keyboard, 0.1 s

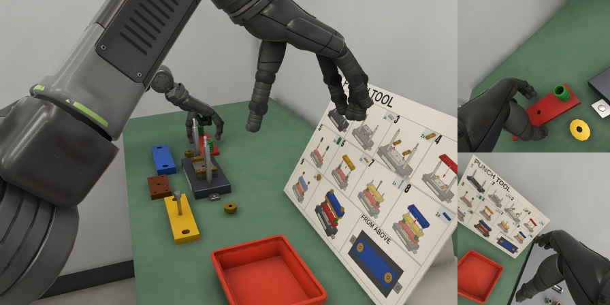R 74 155 450, 0 100 0, 96 0 27, 96, tips 15 -12 123, 21 106 124, 4 106 125, -13 107 122, -28 104 102. L -109 451 1160, 0 100 0, -97 1 -26, 67, tips 15 -6 125, 23 -87 126, 6 -88 125, -10 -40 66, -21 -39 59. Base. Camera 483, -3 40 92, 100 7 0

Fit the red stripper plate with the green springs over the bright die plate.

L> d1 f6 w1 e1
